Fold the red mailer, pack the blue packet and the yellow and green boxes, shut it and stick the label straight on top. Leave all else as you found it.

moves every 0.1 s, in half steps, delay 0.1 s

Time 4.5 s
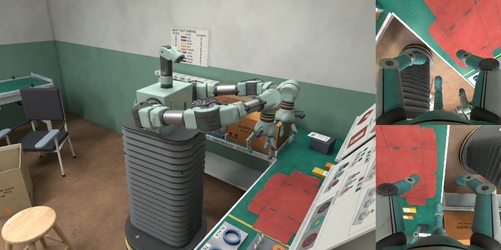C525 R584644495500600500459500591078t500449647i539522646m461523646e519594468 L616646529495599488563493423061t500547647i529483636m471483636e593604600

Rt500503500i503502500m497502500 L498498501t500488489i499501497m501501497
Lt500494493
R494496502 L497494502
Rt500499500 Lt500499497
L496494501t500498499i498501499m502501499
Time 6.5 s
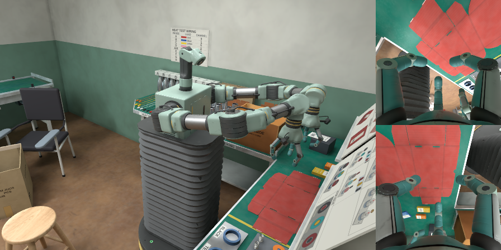C525 R608645481500600500462500593080t500452647i541524646m459524646e540594456 L641646514495599488561494421047t500532633i528484633m473484633e618604587

B528504496
B517502497
B507501499
hold
hold
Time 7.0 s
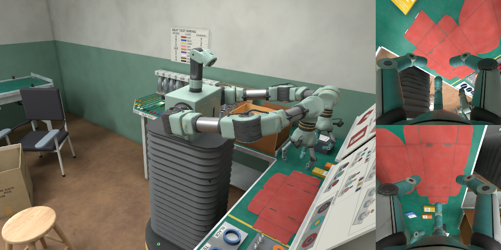C525 R616644476500600500463500593080t500452647i541524646m459524646e550593450 L650646508494599488561494421047t500532633i528484633m473484633e630604581

hold
hold
hold
hold
hold
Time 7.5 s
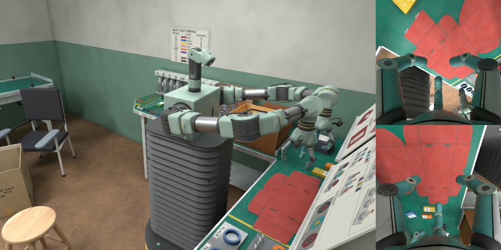C525 R616645476500600500463500593080t500452647i541524646m459524646e550594451 L650646508494599488560494421047t500532633i528484633m473484633e629604580

R496504501 L498502501
R496540501 L512538496
R499582498 L530582489
R499616498 L542616485
R500630500 L547630483
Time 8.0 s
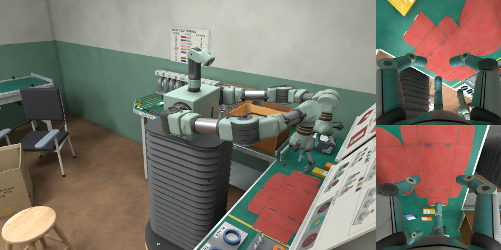C525 R616652476500600500463500593080t500452647i541524646m459524646e550597450 L652652507495599488560493421047t500532633i528484633m473484633e630606579

R500634500 L547632483
R497626502 L543626483
R496592501 L531592491
L516552495
R497518500
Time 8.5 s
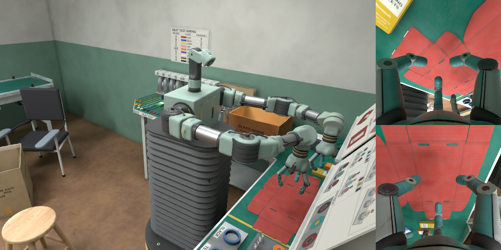C525 R616676476500600500463500593080t500452647i541524646m459524646e551613448 L661676504494599488561494421048t500532633i528484633m473484633e628620572

L498502501499500498500
hold
hold
R497534500
R497572500
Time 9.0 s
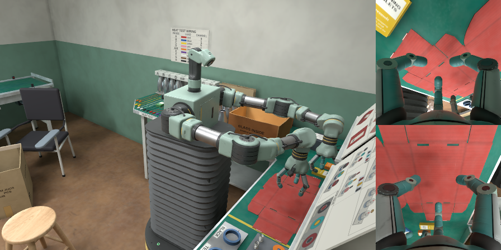C525 R616677476500600500463500593080t500452647i541524646m459524646e551615448 L662678504495599487560493421048t500532633i528484633m473484633e628622572

R496604498
R498610497
R498588497
R497558500 L496498501
R498534501 L497508500
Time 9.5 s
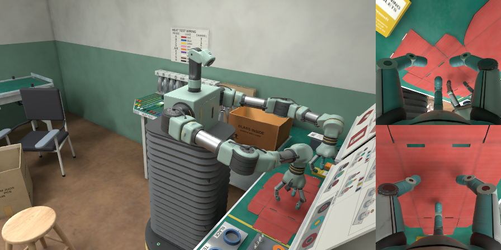C525 R616696475500600500463500593080t500452647i541524646m459524646e551627449 L662678504495599487560493421048t500532633i528484633m473484633e628622572

R495524504 L497520500
R486516508 L497532500
R475516517 L497538500
R466516525i500501501m499501501 L499540498
R458516531i501503502 L499540498
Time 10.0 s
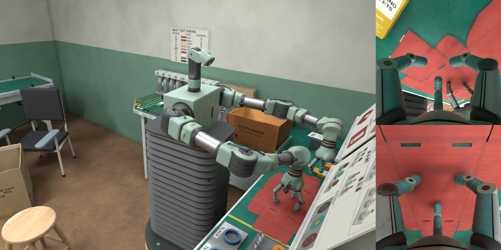C525 R615697476501600500463500593078t500452647i540520645m457521646e551628448 L662683504495599487560493421048t500532633i528484633m473484633e627624571

R455516533i503506502m501504501 L497540500
R455518533i505508502 L497538500499502498500
R467522523i508510502m502505501 L497538500
R480528513t500501500i509511503m502506502 L497538500
R488530507i511512503m502507502 L497526500
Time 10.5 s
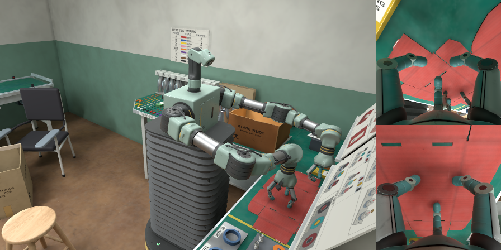C525 R609698480501600500463500593075t500451647i536518645m457520646e548629446 L662691503495599487560493420048t500532633i528484633m473484633e626629570

R488530507500500503500i512514503
Ri513515503m503508502
Ri514516502m503509501
Ri515517502
Ri516518502m503510501 L498498501
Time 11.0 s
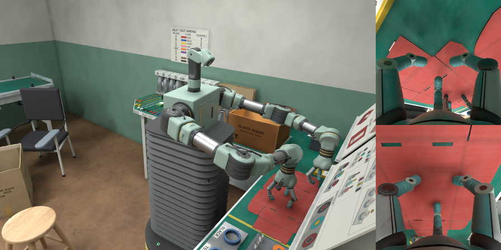C525 R610697480502600501464500593075t500453646i536519645m458522646e548629446 L662694503495599487560493420048t500532633i528484633m473484633e626631570

Ri517519502 L498498501
Ri518520502
Ri519520501m502509501 Le500486490
Ri520521501 Le501474492
Ri520521501 Le503466488
R485530507i520520501 Le501466489
Rm501507501 Le500468487
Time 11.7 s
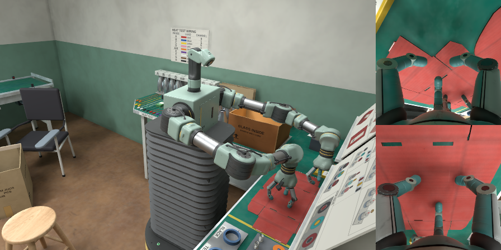C525 R610697480501600501464500593078t500452646i539523646m459525646e548629446 L662694503495599487560493420048t500532633i528484633m473484633e626628570

Rm500506501 Le499470486
Ri519519500 Le498468481
hold
Ri519518500m499505501
hold
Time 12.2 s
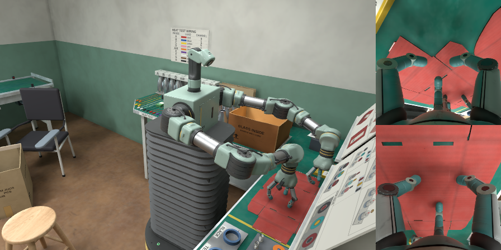C525 R610697480500600501463500593080t500452647i541525646m460526647e548629446 L662694503495599487560493420048t500532633i528484633m473484633e626621568

Rm499504501
Ri518515499
Ri518514500m498504501
hold
R485528504i517513500m498504501
R490500503m497504501
R492468496i516512500
R489452468502500496500i514510499
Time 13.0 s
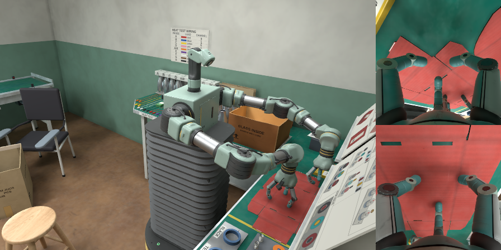C525 R609697481499600501463499593083t500452647i545529647m459524647e549629446 L662694503495599487560493420048t500532633i528484633m473484633e626620568

R486442432506500495500i495494500m499502500
R477454401512500496500i486488500m501497499
R471472380515500496500i486488500m501496499
R466486368516500495500i491493499m501497499 L504498505496510498500
R464492365516500495500 L513500507492522496500
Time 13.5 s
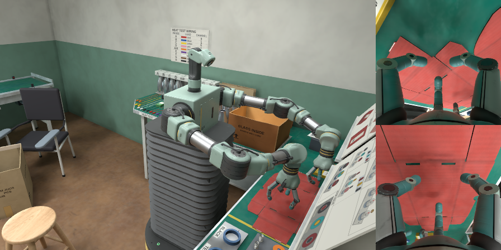C525 R607690468501600505463495593085t500452647i546528647m458526647e541624438 L662694503495599487560492420048t500532633i528484633m473484633e627620569

R464494365516500495500 L522502511487530493500
R465494369516500495500i499499500 L524502511485534491500
R470506386515500496500 L522510511485532491500
R476522409513500497500 L516520510489526493500
R482538443 L508528507492518496500
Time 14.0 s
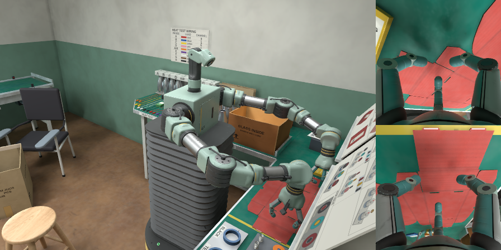C525 R600689442504598517463486592080t500452647i542524646m458524647e527624429 L666695504496598481544484412048t500532633i528484633m473484633e628622572

R488546472 L499532506
R485536497 L490524510
R477520513 L479514519
R472506522 L472504525
R467504529e475516492 L467500529
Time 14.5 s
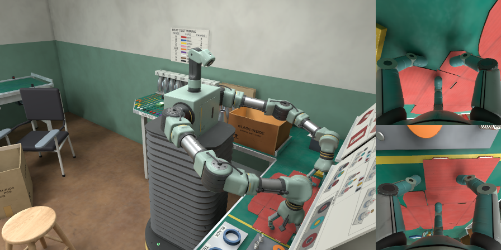C525 R597696436505598520462483591080t500452646i542524647m458524647e523628428 L666700506496597478537481409047t500532633i528485632m473484633e629625577

R467502529 L466500527
R465502530 L466500527i500498501
R465502530 L466500527
R464502529 L467500526
R472502522 L475500520i500497501
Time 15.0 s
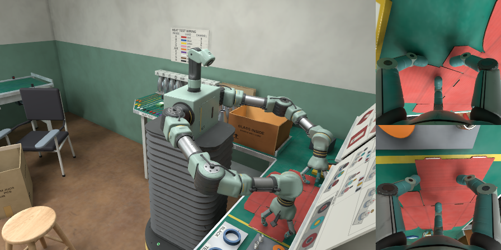C525 R592696440506598520462484591081t500451646i542524647m458524647e518630426 L660700510496597478537480409047t500532633i528485632m473484633e631624584

hold
L492500506
hold
R497502505 Li501497502
Li501496502
R498500507t500502501 L497498502
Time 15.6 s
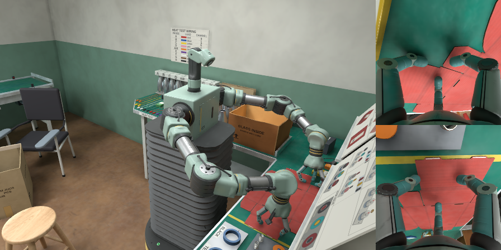C525 R589696442506598520462484591081t500451646i542524647m458524646e515630425 L657700512496597478537481409047t500532633i527485632m473484633e631623588

R504482515500500503500 L502482499501498502500
R514464527497500502500 L507464492501494502500
R532458559490500503500 L514458476505484503500
R544464590484500502500t500500499 L518464462511472507500i500501499
R551480615481500505500t500499499 L518478452515462509500i500502499
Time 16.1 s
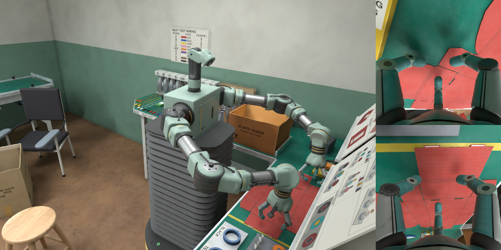C525 R592691449504599516463487592080t500453647i542524647m458524646e521627427 L659696510496598480543484411049t500532633i528482634m473484633e631620583

R556486624478500505500 L520486451517458509500i500502499
R557494626479500506500 L514490463513468507500
R556500624478498505500 L507492479508480504500
R554518613 L499494493
R552538597 L497496500
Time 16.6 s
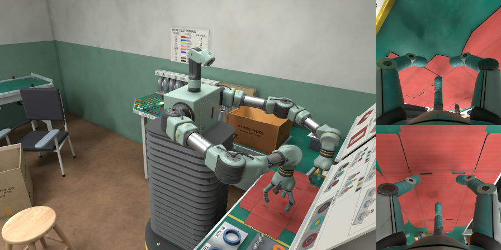C525 R602691470501600503462497593080t500452646i542524647m458524646e537625436 L662694503494599487560493420048t500532633i528483633m473484633e627620569

R537546565496500501500
R520544535
R507536512
R501532504
R498530501
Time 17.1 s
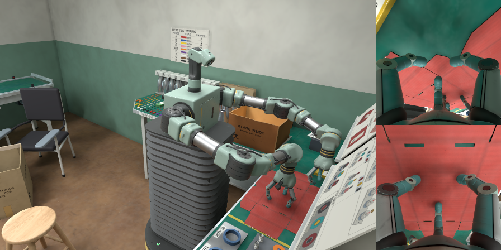C525 R609697481500600500462500593080t500452646i543524646m459524646e548629446 L662694503495599487561493421048t500532633i528483633m473484633e626620568

hold
Ri497501501
Ri497501502m498501502
Rt500500501i496501502
Rm497500502
Ri495501502
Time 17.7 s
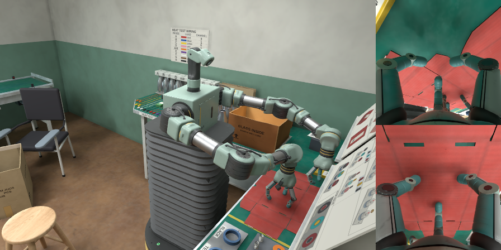C525 R609697481500600500462500593080t500452647i544524646m460524646e548630446 L662694503495599487561493421048t500532633i528483633m473484633e626621567

Ri495501502m496501502
Ri494501502
Rm495501502 L500500500
hold
Ri493501502
Rm494501502 L501500502
Ri492501502
Rm493501502
Ri492502502
L498506501
Ri491502501m492502501 L498518504
Rt500499500 L498528504
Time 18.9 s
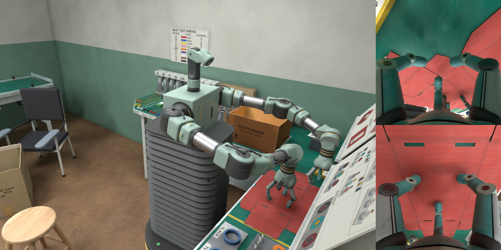C525 R609697481500600501462499592080t500452647i543524647m460523647e548630446 L662694503495599487561493421048t500532633i528483633m473484633e626621567

L497532502
Ri491502501m492502501 L496528501
L493524495
Ri490502501m491503501 L494516492
L490510487
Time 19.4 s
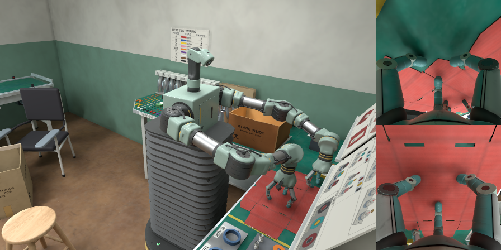C525 R609697481499600501462499592080t500452647i543524647m460523647e548630446 L662700503495599487561493421048t500532633i528483633m473484633e625624567

L487506487
Rm491503501 L486502486
Ri490502500 L488502489494500502500
Rm490503501 L492496493481500505500
Ri489502500 L497492500471500508500i500500501
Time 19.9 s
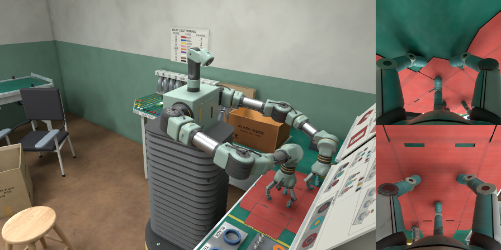C525 R609697481499600501462499592080t500452647i543524647m459524646e548630446 L660701501495599487561493421048t500532633i528484632m473484633e625625565

L498488504463500509500
L501484504461498508500
L500480503462498507500i498501501
L500474503467498506500
Rm490504501 L497466500470500504500i497501499
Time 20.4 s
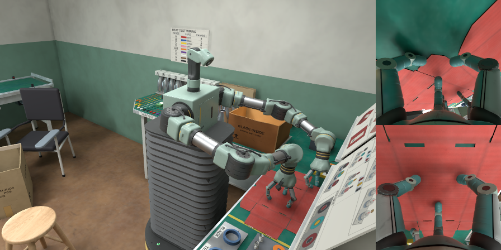C525 R609697481500600501462499592080t500452647i543524646m459524646e548630446 L659698500491594466562479424049t500532633i530483633m473484633e629628579

Rm489504501 L495460497477500503500i496502498
Ri488502500 L491460492483500501500i495502498
L490460487
L485460481i494503498
Ri488502501 L481462477
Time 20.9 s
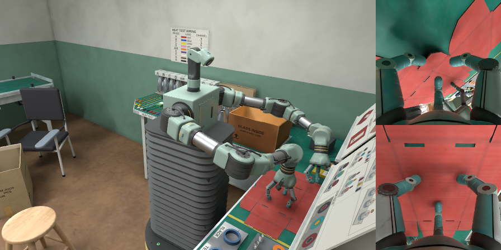C525 R609697481500600501462499592080t500452647i542524646m459524646e548630446 L659690499490587452562468428049t500532633i530483633m473484633e631627588

L475462469498500501500i494503498
Ri489501501m488504501 L470466462i494502499
L465470453
Rm488505501 L462478449i498501501
L457488442503500500500i500500502
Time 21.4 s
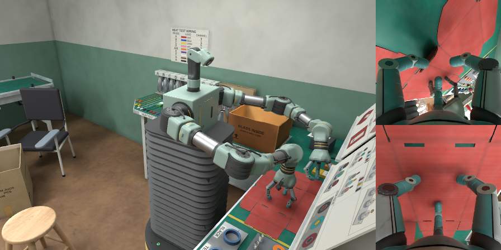C525 R609697481500600501462499592080t500452647i541524646m459523646e548630446 L654684494489587451562467429045t500532633i524486630m473484633e631624586

L455500441504500499500i502499503
L454512437509500498500i504498504
L460526437513500497500i506498504
Rm488505502 L464540439517500496500i506498503
Rm487505502 L474550444523500494500i504498501
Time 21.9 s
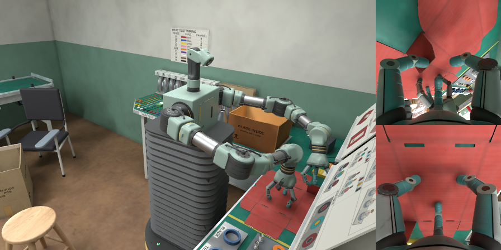C525 R609697481500600501462499592080t500452647i541525646m459524646e548630446 L646683483490588454562470428046t500532633i525485633m473484633e629623575

L481558454529500492500
L488560466529500492500
Ri490500501m487505501 L494556477525500493500i501500500
L496546485517500496500
Ri491500501 Li500500499
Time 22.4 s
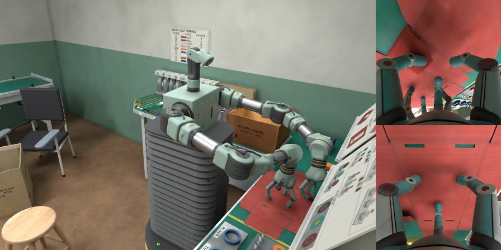C525 R609697480500600501462499592080t500452647i541525646m459524647e548630446 L642694474493595471561481423049t500532633i529483634m473484633e620625555

hold
Rt500499500i491500501 Li500500501
hold
Ri492500501
Rm487506501 Li500500502
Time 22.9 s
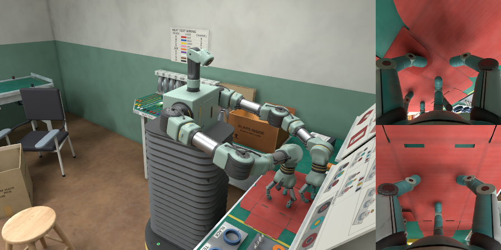C525 R608697480500600501462499592080t500452647i541524647m458524647e548630446 L642697473495597475561484422048t500532633i528484631m473484633e616626550

L497488502496498498500
Ri492499501m487506500 L496450508487498493500i500500503
L496414524481500489500
Ri493499501 L497398557484504490500
L493412590492510493500i500500499
Rm491504501 L491440617500516497500
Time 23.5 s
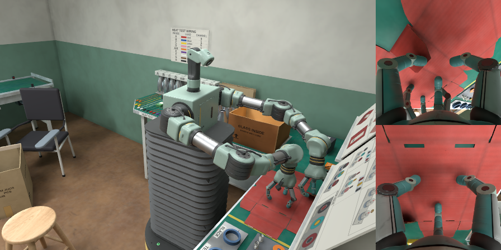C525 R609697480499600501462499593082t500452646i541525647m456525646e548630446 L642688476499595469560475424048t500532633i528484634m473484633e623619561

L486466634508520501500i500500499
R498530501i493499501m492504501 L476488640514520502500
L463506640515520503500
Rm493504501 L449520635517518505500
Ri494499501 L438532631517516505500
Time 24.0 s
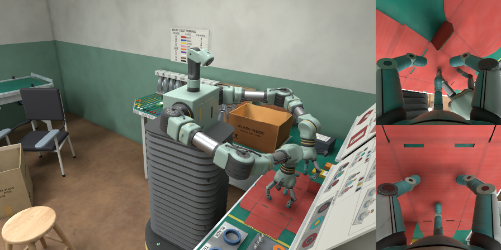C525 R609697481499600501462499593082t500452646i541524647m456525646e548630446 L637681503497596474549478416048t500532633i528484633m473484633e632610589

Rm494504501 L432538626518514503500
Rt500500501 L431542625517514502500e503496577
Rm494503502 L432542621515514503500
Rm495503502 L436546610514512504500
Rm495503501 L452558581511508504500
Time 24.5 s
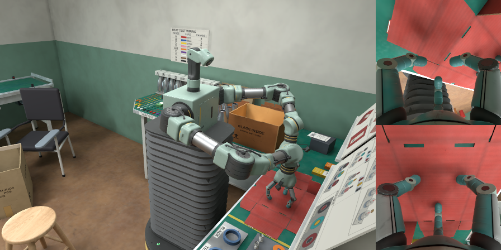C525 R609697481500600501463499593082t500452647i541524647m456525647e548630446 L625688526494598483542487410048t500532633i528484633m473484633e632610603

Rm495503501 L470564552
Rt500501500m496503501 L486556524
Rm496502501 L493542508503502500500
L495528497
Rm497502501 L493520491
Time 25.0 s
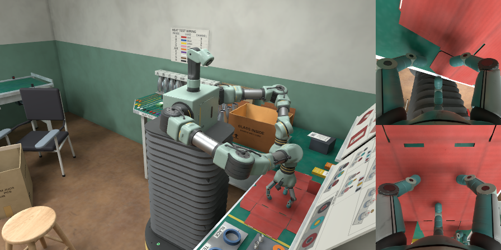C525 R609697481500600501463499593082t500452647i542524647m457525647e548630446 L618699537492599488538493408048t500532633i528484633m473484633e632616608

L490512487
Rt500501499 L489506486
Rm498501501 L488502484
L488500484498500504500
Ri493500501 L491496489490500513500
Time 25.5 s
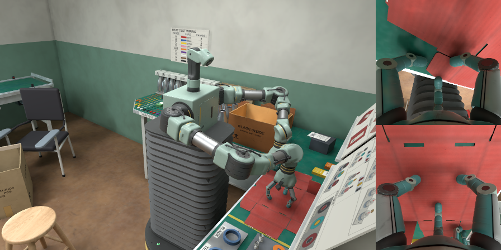C525 R609697481500600501462499593081t500452646i542524646m457524647e548630446 L617701535492599489538493408048t500532633i528484632m473484633e633617605

L496492495480500523500
Rm498501501 L501488502477500532500i499500501
Rt500500501 L504484502478500533500
Ri492500501m499501502 L504480502481502533500
L502476499485502532500
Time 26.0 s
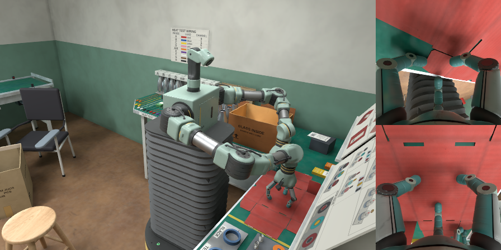C525 R609697481500600501462499593081t500452646i542524646m457524646e548630446 L616699534478595479539489409048t500532633i528484633m473484633e632620612

Rt500499500m499501501 L500468497487502528500
Rt500499500m499501501 L498464494492502525500i498501499
L495460491494502518500
L492460486i496502498
Ri491501500m500501501 L488458482499500506500
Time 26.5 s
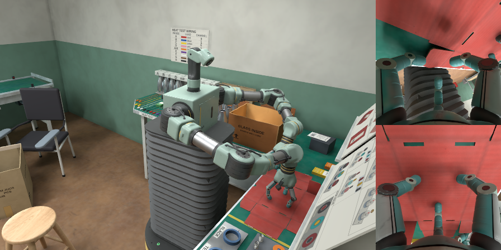C525 R609697481500600501462499593081t500452646i543523646m457524646e548630446 L616693533460587472540489409050t500532633i530483634m473484633e631622617

L483460478
Ri491501501 L476462470i495503499
L471464464
Ri490501501 L465468456
Rt500499501 L460474450
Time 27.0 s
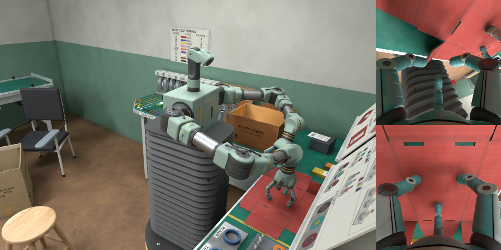C525 R609697481500600501462499593081t500452646i543524646m457524646e548630446 L613685530459587472540489409047t500532633i527484631m473484633e632619614

Rm501501502 L455486444502500499500
Rt500498501 L451496439502500496500i502501502e504490435
Ri489501501 L449510439503500495500i504500503
L448524442505500491500i506499504
Rm501500501 L449540449510500487500i507498504
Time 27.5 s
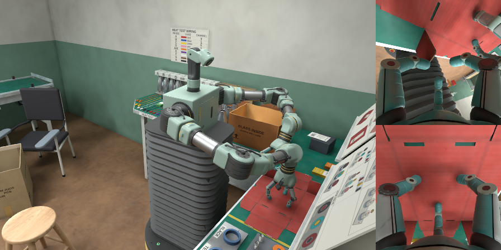C525 R609697481500600501462499593081t500453647i543524646m458524647e548630446 L605682519461588473540490409044t500532633i522487630m473484633e633617604

L452548456512500483500i504498502
Rt500497500 L457554468514500476500
Rm502500501 L466558476517500473500i501498501
Ri489502501 L475556484514500476500i501498500
L484550490512500483500
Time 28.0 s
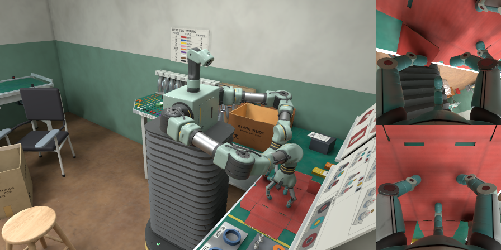C525 R609697481500600501462499593081t500452647i542524646m457524647e548630446 L596692511472594480539493408048t500532633i529484634m473484633e632617587

Ri488502501 Li500499500
Rt500497500 L496518498i499499500
Rm503500501 L497508500i500499501
hold
Ri489502501
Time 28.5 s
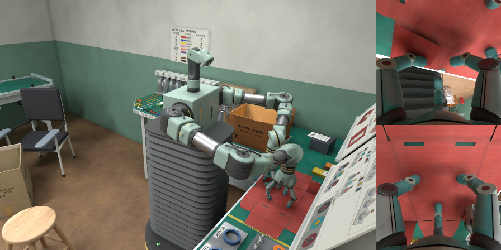C525 R609697481500600501462499592082t500451647i543524647m458524647e548630446 L594698510479597486539495408048t500532633i528484631m473484633e630617580

Rt500503500i492498500m505497500 Li500499503
Rt500507499i490495499m510495499 L499492498
Rt500509499i488494498m512494498 L505454496497500502500
Ri488494499m511494499 L519418495496500501500i500499503
Rt500505500i490496500m507496500 L543398499
Rt500502501i495498501m501499501 L567404508496500498500i500501500
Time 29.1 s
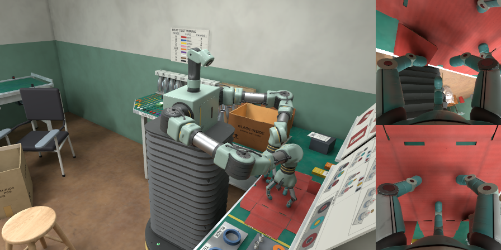C525 R609698481500600500462500593074t500455646i541523645m463522645e548630446 L596691510479597484539494408048t500532633i528483634m473484633e630615581

Rt500501500i496498501m500500501 L593430518498500497500i500501499
Rt500500501i497499501m499500501 L614456527499500496500
Ri498499501m498501501 L624480539501500494500i500500499
Rt500499500i498500501m497501501 L626496548502500493500
L620510558504500492500
